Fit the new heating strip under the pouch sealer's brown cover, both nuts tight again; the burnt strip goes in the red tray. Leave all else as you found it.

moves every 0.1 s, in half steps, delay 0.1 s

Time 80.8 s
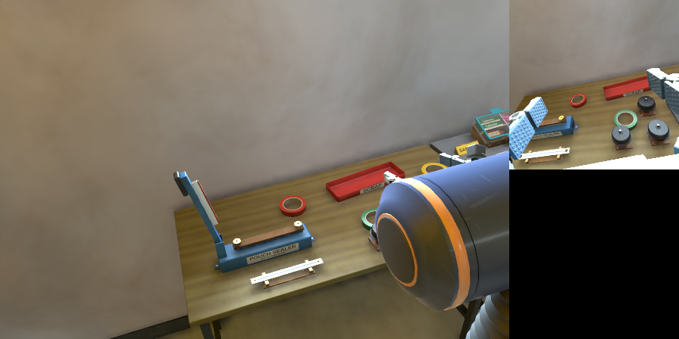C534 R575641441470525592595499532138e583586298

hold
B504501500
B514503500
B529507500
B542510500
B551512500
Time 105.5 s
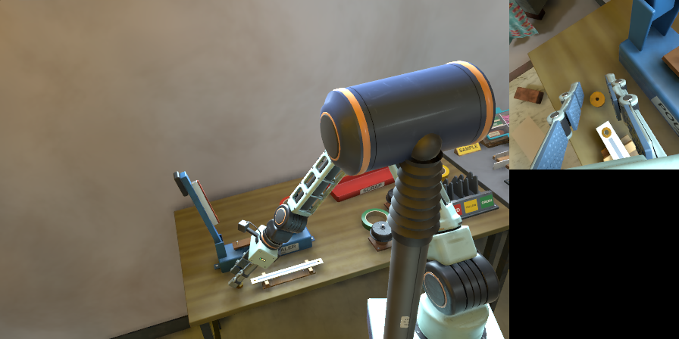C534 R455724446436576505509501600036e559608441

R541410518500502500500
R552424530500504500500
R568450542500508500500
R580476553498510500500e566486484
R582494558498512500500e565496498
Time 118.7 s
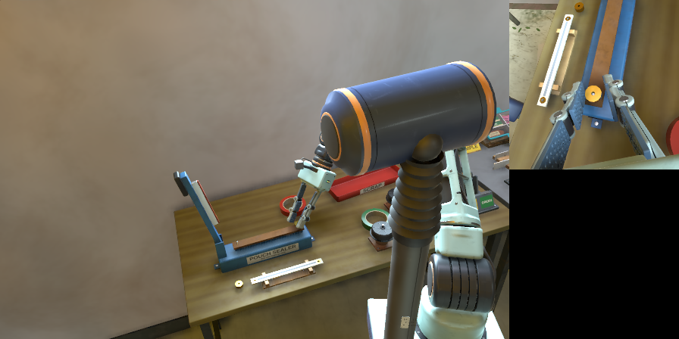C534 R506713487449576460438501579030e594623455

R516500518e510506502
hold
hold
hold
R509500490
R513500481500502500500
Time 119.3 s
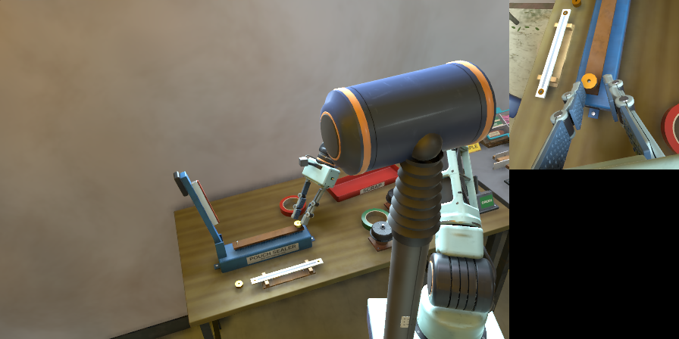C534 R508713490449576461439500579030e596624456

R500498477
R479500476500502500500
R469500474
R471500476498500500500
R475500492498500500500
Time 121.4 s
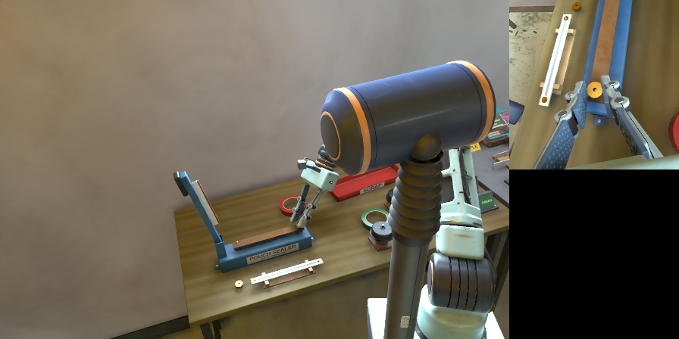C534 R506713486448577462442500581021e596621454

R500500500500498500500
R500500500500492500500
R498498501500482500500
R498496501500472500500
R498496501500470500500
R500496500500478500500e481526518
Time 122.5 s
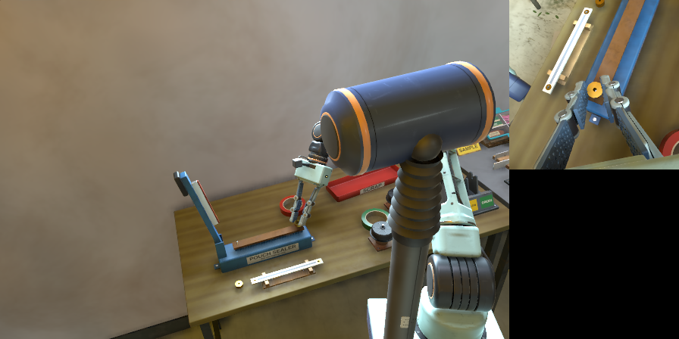C534 R506712486458577451424500565021e590628459

R501484502500502500500
R507472504500506500500
R528478511500526500500
R549492518500548500500
R565498527500564500500
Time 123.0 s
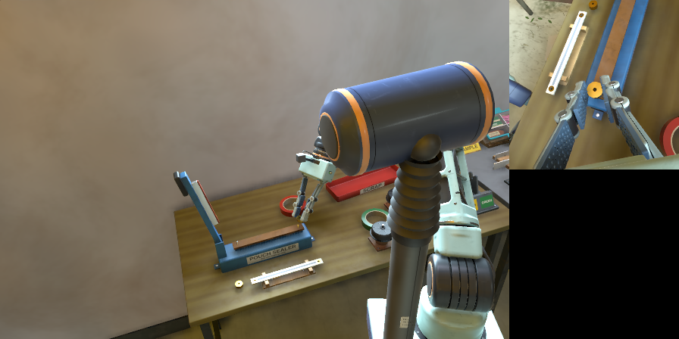C534 R510708488452577457434500575021e593624456

R569504528500568500500
R567520527500568500500e567458438
R558538523500566500500e554472450
R540564514500554500500e537492476
R521582505500540498500e524514502
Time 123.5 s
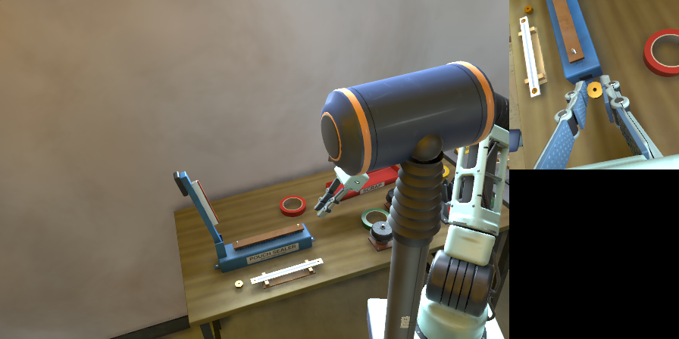C534 R528716495436576496494500600021e613612439

R510580502500528498500
R504564501500520498500
R502544500
R500530500
R500514500500500500500
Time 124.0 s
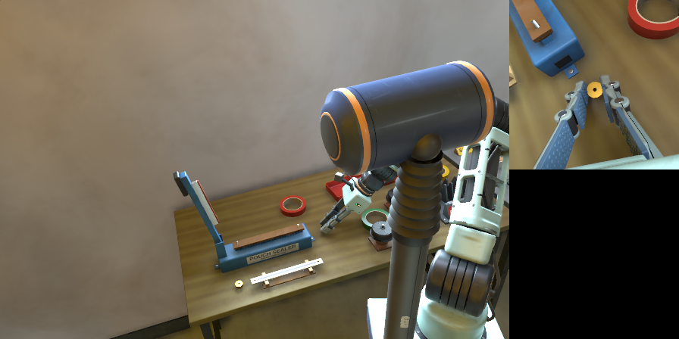C534 R529731496436577505509501600021e616617443

hold
hold
R500504498500500498520
hold
R500502500500500500500
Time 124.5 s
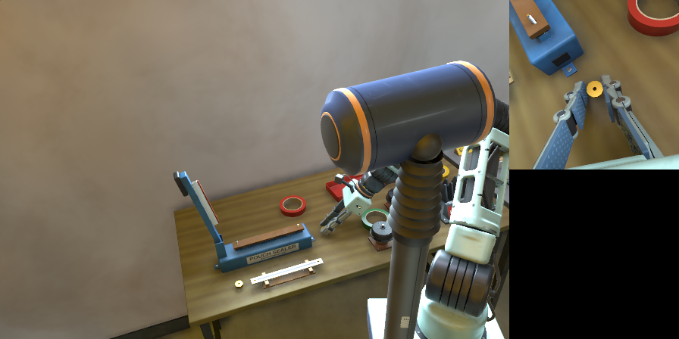C534 R529733496436577506510500600028e616618444

hold
hold
hold
R500490500
R500472500
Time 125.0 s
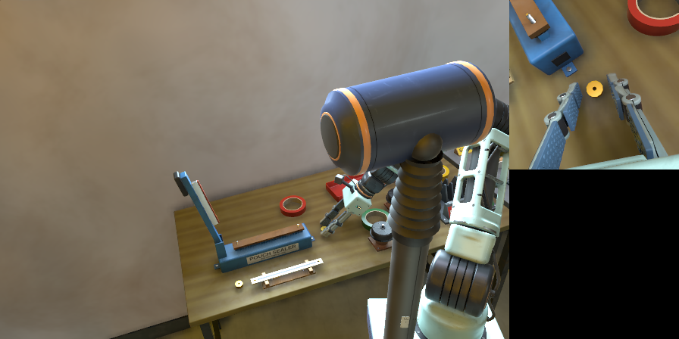C534 R529732496436577506510500600041e616618443

R502448500500496500500
R508424502500492500500
R500414498500486500500
R479414493500482500500
R451438484500482500500e472478489
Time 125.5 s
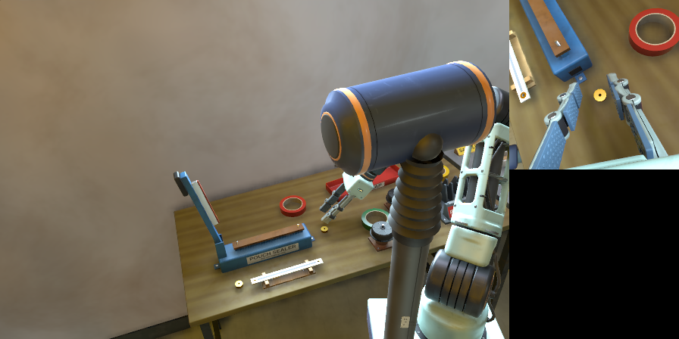C534 R528713495436577500500500600041e612607435

R422470474500486500500e467494510
R403494469498490501500
R397500468500490502500
R401502469500490500500
R403502467500490500500
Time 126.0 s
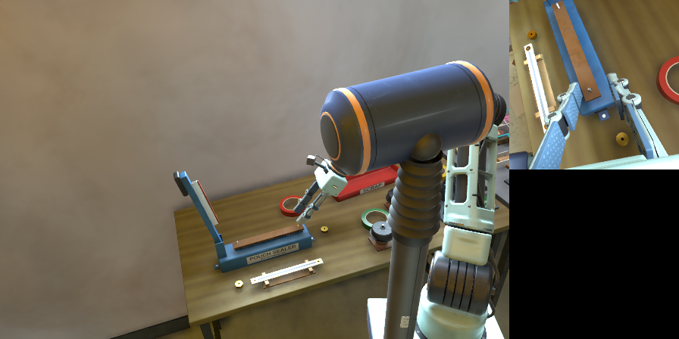C534 R506709488436577493490500599041e603606439

R401502467500490500500
R401502469502490500500
R401500469501492502500
R401500467500492502500
R403502469500490500500e436518517
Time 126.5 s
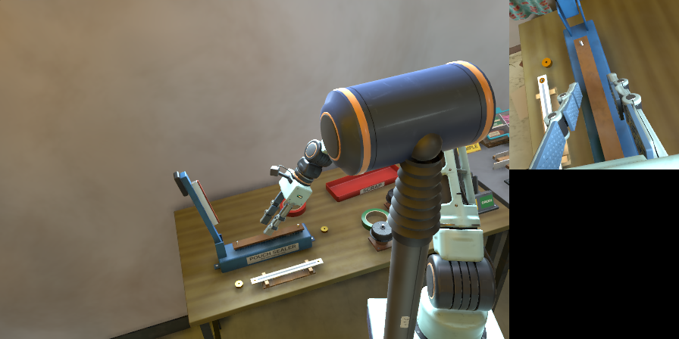C534 R477709478437577487480501598042e582609445

R404508470502490500500e436522517
R423518477502494500500e447524516
R450532485e463524517
R473538493e477524517
R485538494e486522515
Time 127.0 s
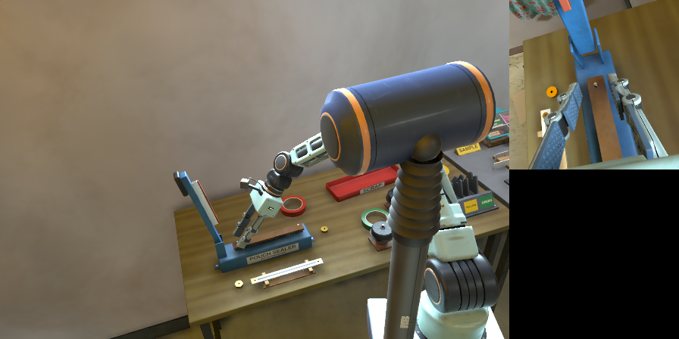C534 R459714472438577484475501597041e570614449

R492526498e491516510
R498510500e497506505
R500502500e500502502
hold
hold
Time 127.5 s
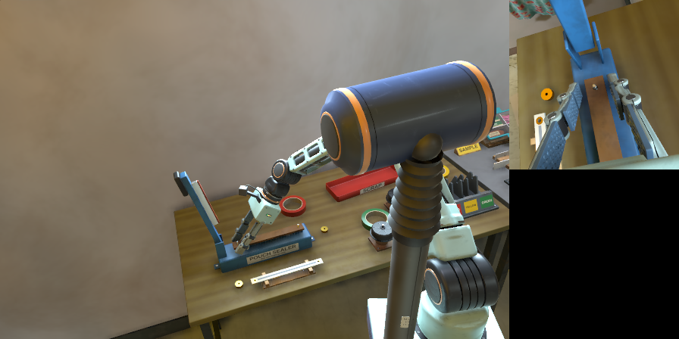C534 R458719472438577484475500597041e567617451

R501498502
R501498504
hold
hold
hold
R500500500500500502483
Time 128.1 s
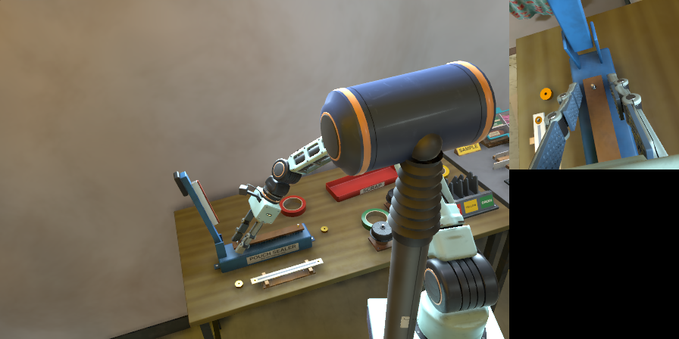C534 R458719472438577484475500597041e568617451

hold
hold
hold
hold
R500500500500498498497
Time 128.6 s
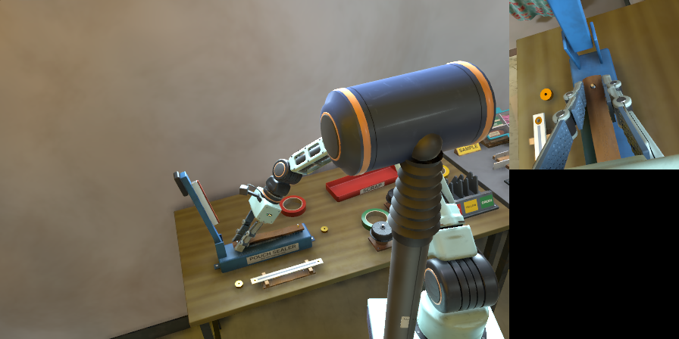C534 R458719473437576484475500597025e568618452

R500498500
R500492500500500500496
R500486500500500502509
R500478500
R502472500
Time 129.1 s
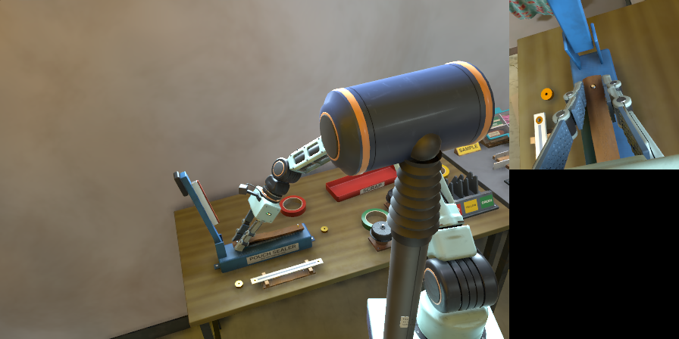C534 R458717472438576483475500597025e568617451

R502476500
R502482500500500500490
R501490502
R499496506500502500500
R499502506500504500507
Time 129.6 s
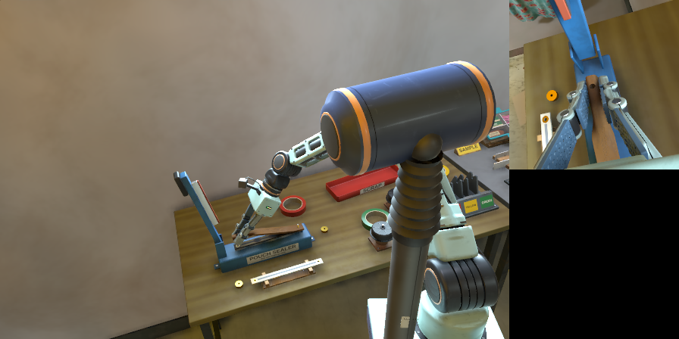C534 R458712473438576484475500597015e569614449

R497508505500504500500
R497512503
R498512501
hold
hold
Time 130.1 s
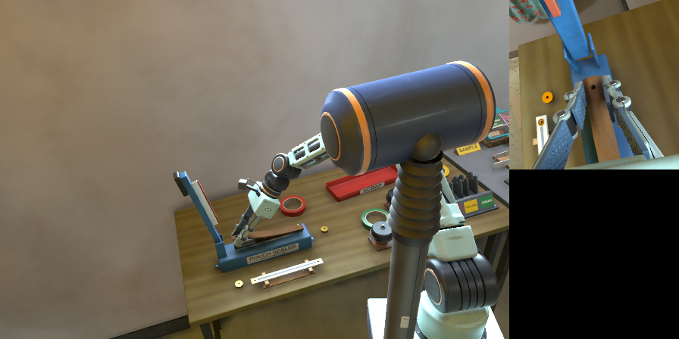C534 R457714474437576485477500597024e568615450

hold
R500500500500500500518
hold
hold
hold
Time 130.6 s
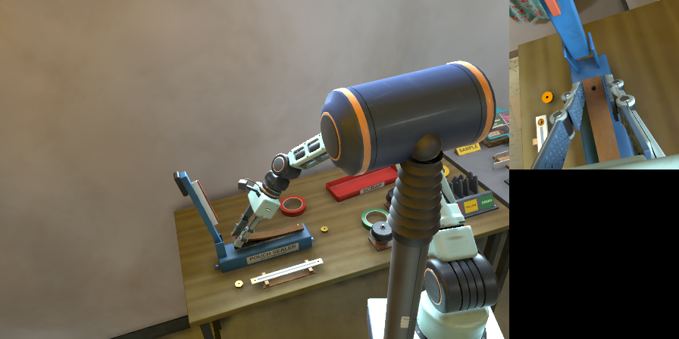C534 R457714474437576485477500597037e568615450

hold
hold
R508492502
R519480505
R539472510
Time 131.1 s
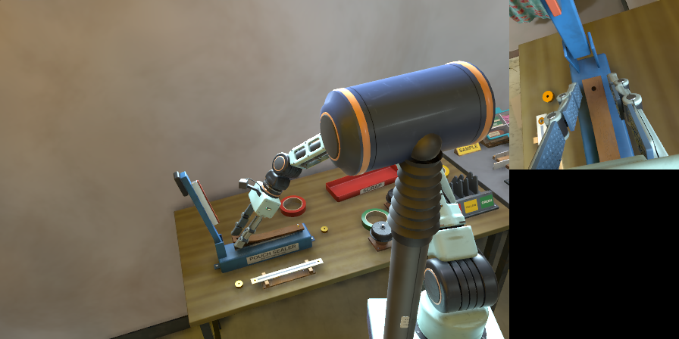C534 R459713474437576485477500597042e569615449

R558472515
R578480517
R592494519
R600504521498500500500
R602506521e570498491
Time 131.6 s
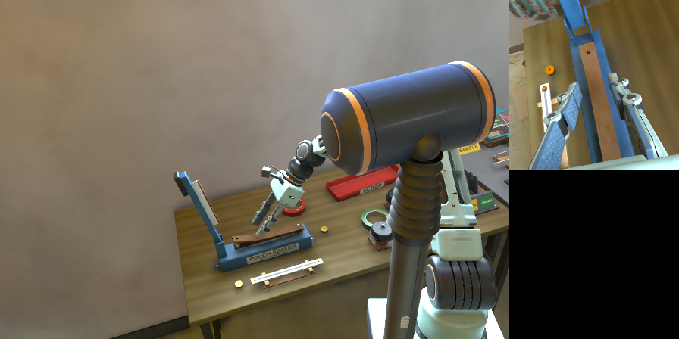C534 R481709479437576485477500597042e585609445

R600508521e568500490
R598510520e565502489
R582516517
R559532511
R533540506
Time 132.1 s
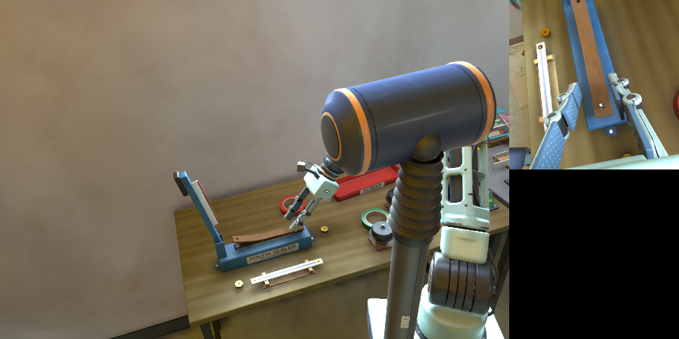C534 R503712484437576485477500597042e599610443

R517538504
R509526504
hold
R500502500
hold
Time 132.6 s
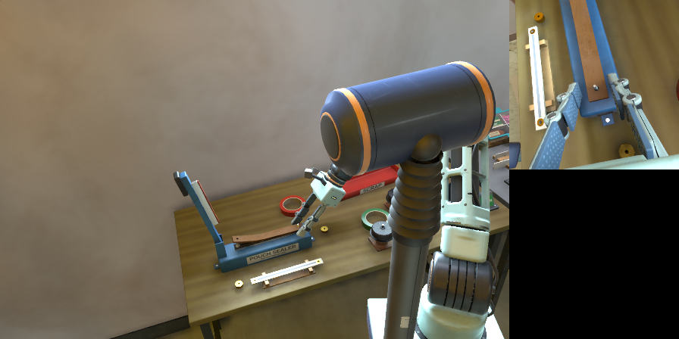C534 R507719485437576485477500597042e602614446

hold
R501500504
R502500507
R502500507
hold
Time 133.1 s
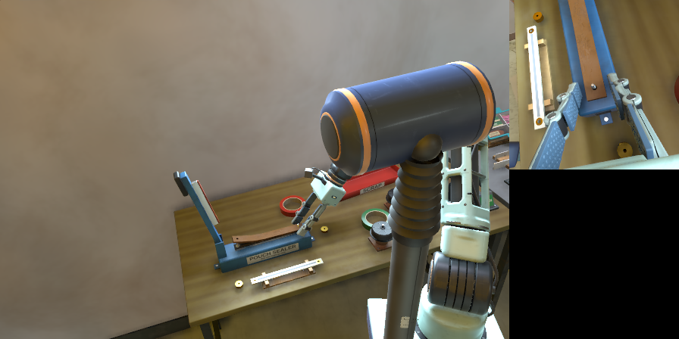C534 R507719486437577485477500597042e602614446

hold
hold
R500500500500500500482
hold
hold
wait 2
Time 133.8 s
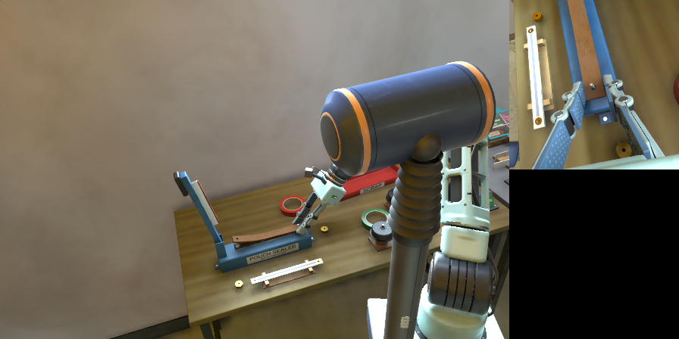C534 R507719486438577485477500597027e602614446

hold
R500494500
R500484500500502500500
R498474501
R500470502500502500500
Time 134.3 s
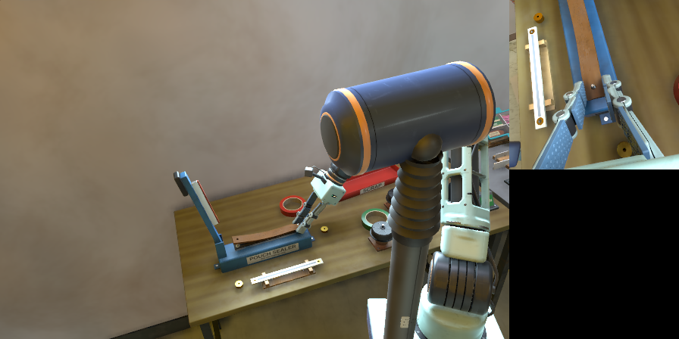C534 R507717486438577485478500597025e602612445

R500462502
R498448501502502500500
R496436499500502500500e500470469
R495426497
R490422500
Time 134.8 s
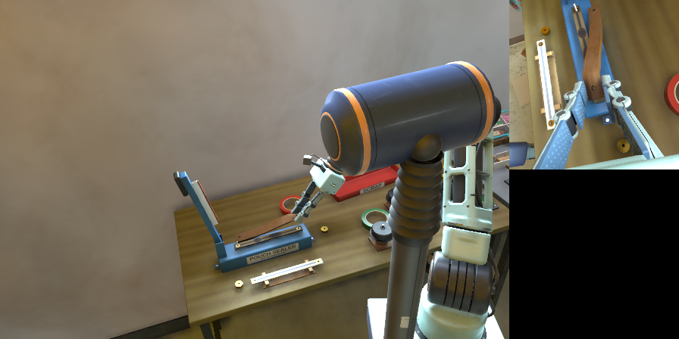C534 R507705486437577487479500598024e601606439

R477420500
R465424500
R455428499
R443436498
R428446499e466496504
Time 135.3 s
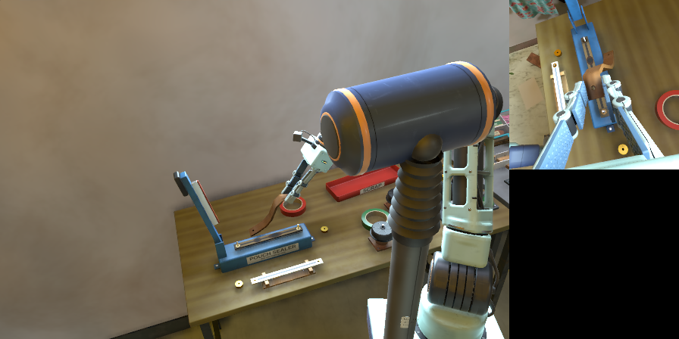C534 R500684485438577486479500598024e595598431

R424454500e464502512
R420454499e458504512
R419456500502498499500e449508514
R418464508503498495500
R417478518503498488500
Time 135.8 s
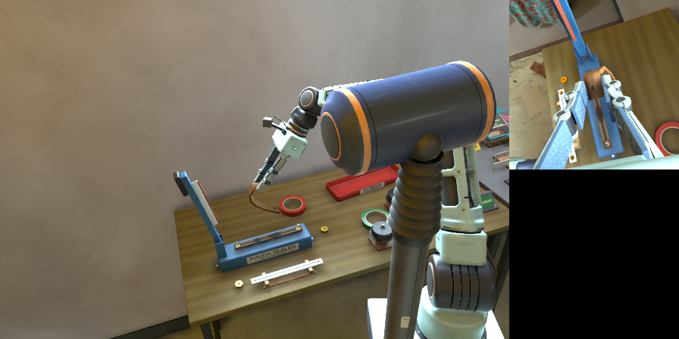C534 R479670485438577486478500598024e583599434

R417490529505498481500
R419504537508498477500
R423518543508496477500
R453542538506498485500
R497572528502500499500
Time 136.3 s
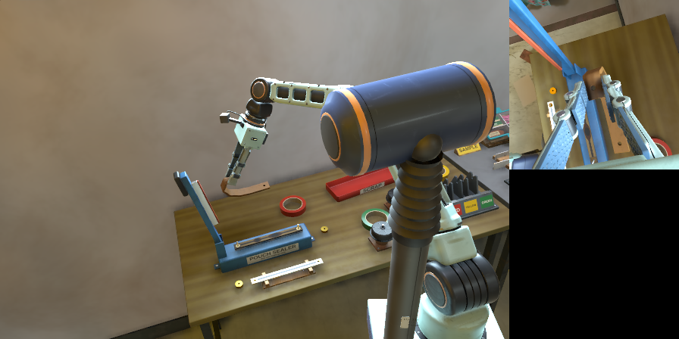C534 R458669493453588487475501597024e556612443

R535586523500500510500
R551592519497500514500e571502528
R550590513497500514500e573508529
R551588511497500514500
R549584512497500512500
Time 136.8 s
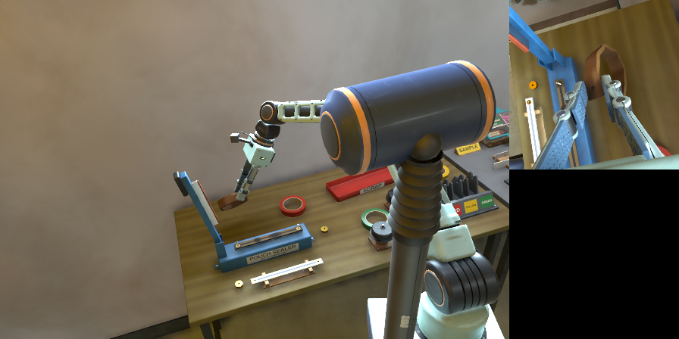C534 R464691498449585486475500597024e564616450

R547580512498500510500
R543574509498500508500
R541572508498500508500
R541572508498500508500
R541572510499500506500e541544525
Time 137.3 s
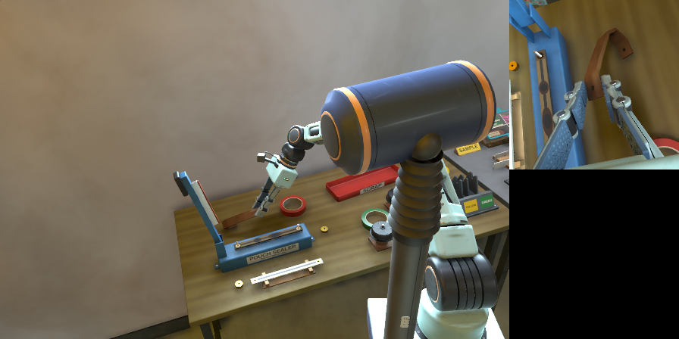C534 R476713501441579485475500597024e577624457

R539564510499500504500
R539560510499500504500
R533544508
R529534507
R520520503
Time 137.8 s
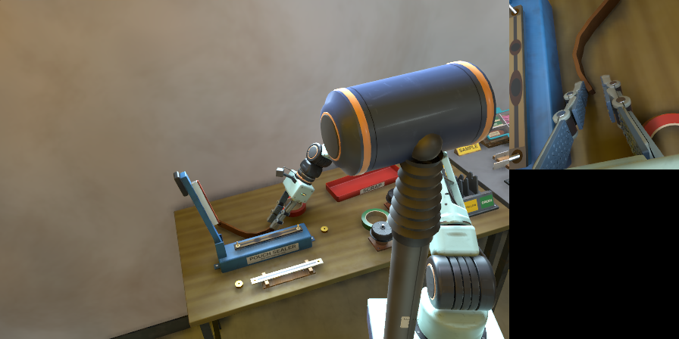C534 R486729504438576484475500597024e586634462

R510510500
hold
hold
hold
hold
